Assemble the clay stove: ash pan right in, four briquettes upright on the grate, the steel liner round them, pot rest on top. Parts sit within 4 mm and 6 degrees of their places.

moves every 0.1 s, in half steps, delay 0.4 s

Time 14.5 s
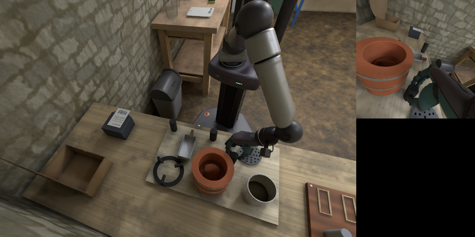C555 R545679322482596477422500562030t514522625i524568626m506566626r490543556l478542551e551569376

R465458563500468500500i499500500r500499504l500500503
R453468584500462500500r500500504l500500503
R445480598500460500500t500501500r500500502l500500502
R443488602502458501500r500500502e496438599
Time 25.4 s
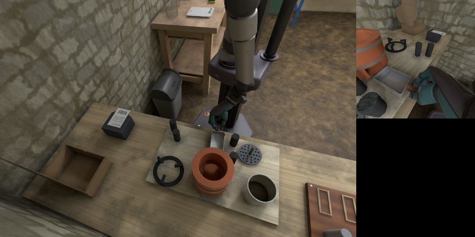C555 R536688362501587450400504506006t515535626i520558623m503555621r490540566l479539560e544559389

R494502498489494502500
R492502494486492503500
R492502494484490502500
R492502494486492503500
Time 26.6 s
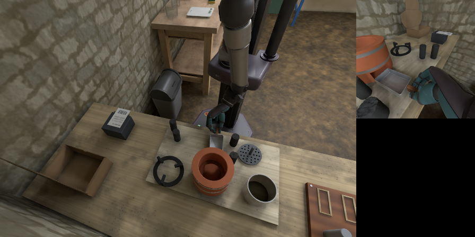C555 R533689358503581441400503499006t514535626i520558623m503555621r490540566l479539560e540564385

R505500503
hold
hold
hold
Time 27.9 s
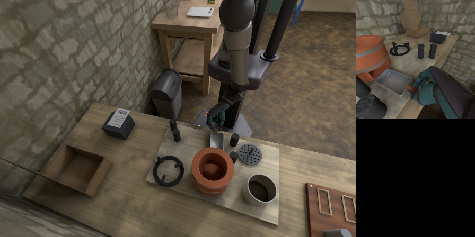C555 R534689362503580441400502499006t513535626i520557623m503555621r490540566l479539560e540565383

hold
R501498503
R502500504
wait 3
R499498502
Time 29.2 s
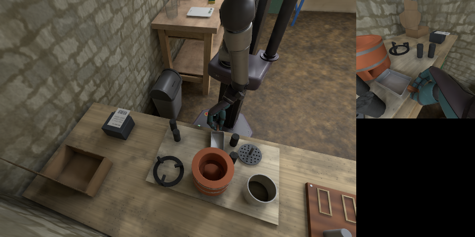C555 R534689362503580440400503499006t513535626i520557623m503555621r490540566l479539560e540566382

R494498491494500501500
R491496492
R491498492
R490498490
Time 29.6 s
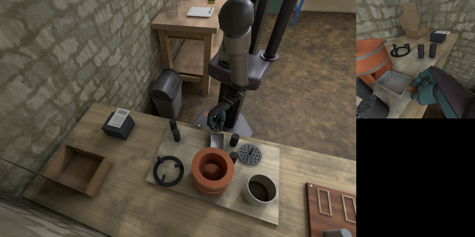C555 R534689360502576435400503500007t513535626i520557623m503555621r490540566l479539560e539568380

R490498490
R501498503
hold
hold
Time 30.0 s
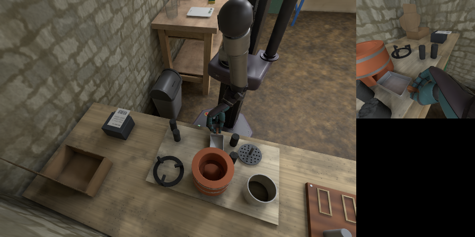C555 R533689358502575434400502500006t512535626i520557623m503555621r490540566l479539560e539568380

hold
hold
hold
R504498512
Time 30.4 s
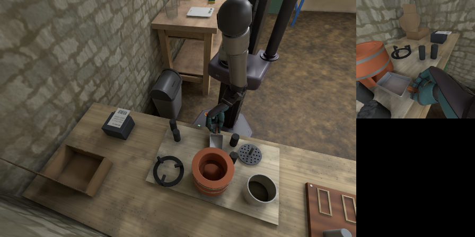C555 R533689358502575434400502500007t512534626i520557623m503555621r490540566l479539560e539568380

R507498519
R505498521
R503498514
hold
hold
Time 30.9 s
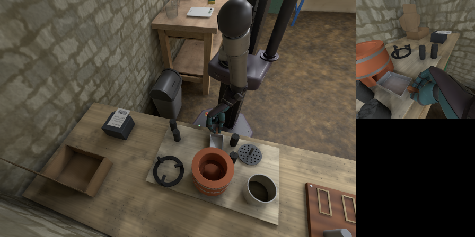C555 R533689359502575434400502500007t512534626i520557623m503555621r490540566l479539560e539569380

hold
R501498503
hold
hold
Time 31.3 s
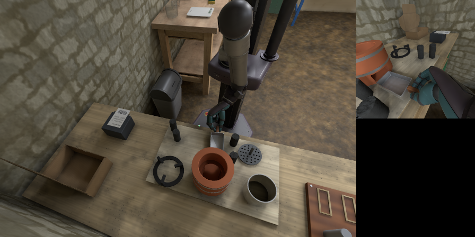C555 R534689360502575434400502500007t512534626i520557623m503555621r490540566l479539560e539569379

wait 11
R499504502506500499500
R499508502511500498500
R498510499517500497500
R498510499519500496500
R498510499519500496500
R500508500517500497500
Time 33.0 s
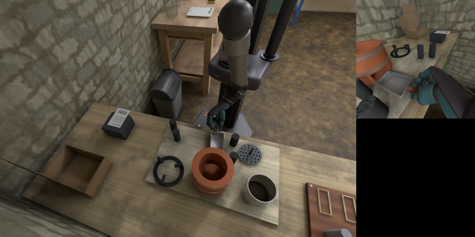C555 R534689360502577436400503500007t512534626i520557623m503555621r490540566l479539560e539568380

R502506501511500498500
hold
R501500503503500499500
hold
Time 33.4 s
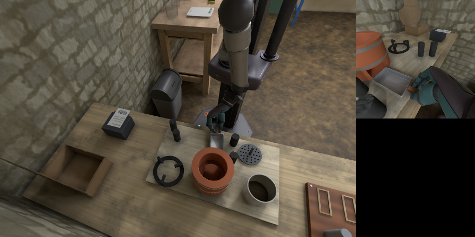C555 R533692360504583445400505500007t513534626i520556623m503555621r490540566l479539560e540565384

hold
Rt503516495i500493497m501495497
Rt501505499i500498499m500498499
Rt500499500i500501500m500501500
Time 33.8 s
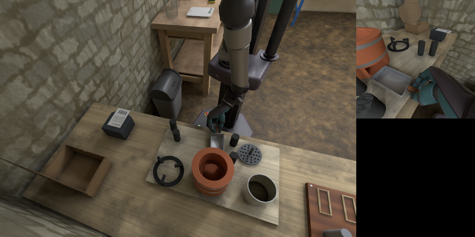C555 R534692360504585447400505501006t513534626i520556623m503555621r490540566l479539560e540564385

Rt499497500i500503500m499503500
Rt500495499i499505500m499505500
Rt501491499i501510502m501509502
Rt501495499i503508502m502506503
Rt501499500i503502502m502502503
R499498502502502501500t501502500i502498501m502500502
R499498502511508502500
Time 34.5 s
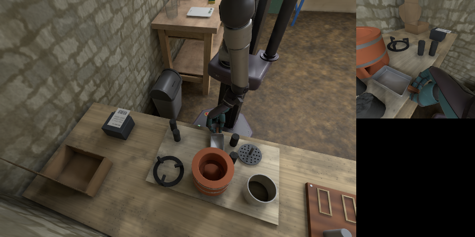C555 R534692360504585447400505501015t513530625i520561623m503560622r490540566l479539560e540564384

R500496500521516505500i501499500m501501500
R501494498530522506500
R505492496531522504500
R506496499523516501500
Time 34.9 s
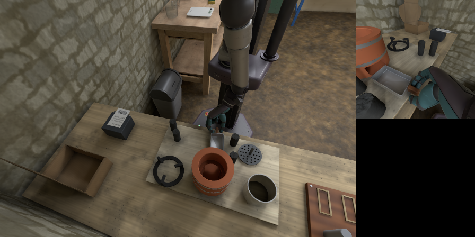C555 R534692360504585448400505501023t514527625i523565625m505564625r490540566l479539560e541563385

hold
hold
hold
hold
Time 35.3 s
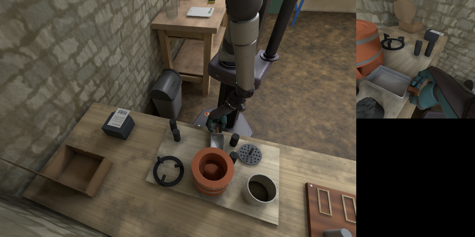C555 R534692360496593462401501514022t515528625i524565625m506565625r490540566l479539560e546559387

R499498502t502521496i497488498m498487496
Rt504530491i497484494m499484492
Ri498484494m500484492
Rt506535483i499484493m501485491
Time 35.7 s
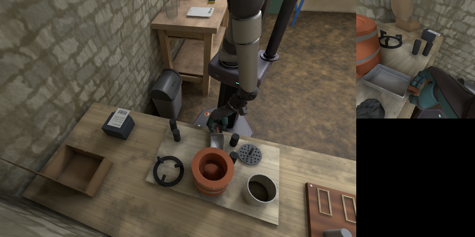C555 R534692360495594466401501516022t515528625i524565625m506565625r490540566l479539560e546559387

Rt506536482i499484493m500485491
hold
hold
Rt504535481
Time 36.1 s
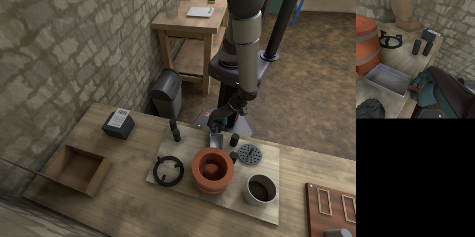C555 R534692360495594466401501516006t516537624i522558624m505558623r490540566l479539560e546559388

Rt503535481
hold
hold
R501494506494498501500
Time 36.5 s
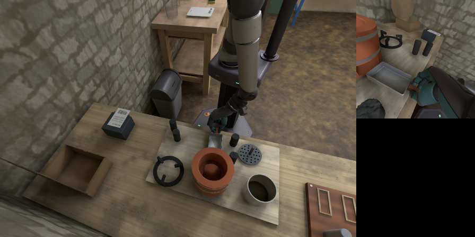C555 R534692360495594466401501516005t517538624i523559624m502558622r490540566l479539560e546559388

R505488506490496500500
R509484508486494500500
R510484510486492500500
R510484510486492500500
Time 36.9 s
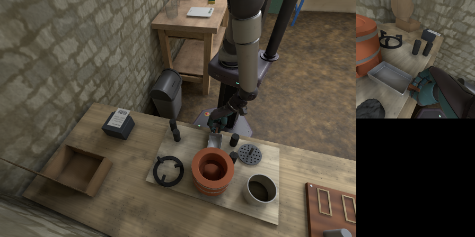C555 R534692360495594465401501516005t517538624i523559624m502558622r490540566l479539560e546559388

R509484508486492500500
R505488506
hold
hold
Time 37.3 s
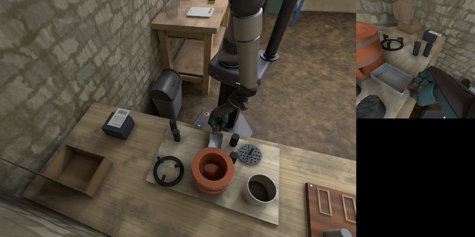C555 R536689361497590457401501511005t517538624i523560624m502557621r490540566l479539560e547558389

hold
R497498501500498500500
R495498497500496500500
R492498494501494498500
